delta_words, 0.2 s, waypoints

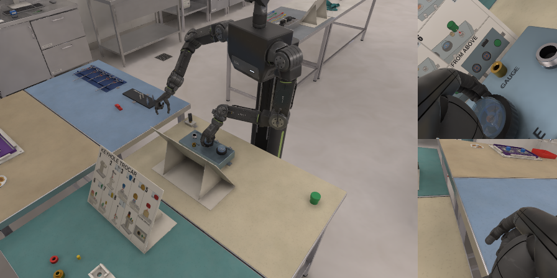R -285 994 1427, 7 88 -46, -99 0 -14, 32, tips 13 8 104, 13 70 105, 5 37 62, -8 34 55, -18 33 50. L -23 1082 1262, 1 100 0, 81 -1 59, 53, tips 12 -7 105, 20 -74 106, 5 -73 105, -8 -33 55, -18 -33 50. Base. Camera 1154, -1 64 76, 100 2 0

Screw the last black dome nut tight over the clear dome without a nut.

R right 0t500500500i500501500m500500500r500500500l500500499 L near 1 tipaway 1 cw 30 close 16t501479497i500510499m500510498r500500497l501500498 B500500500
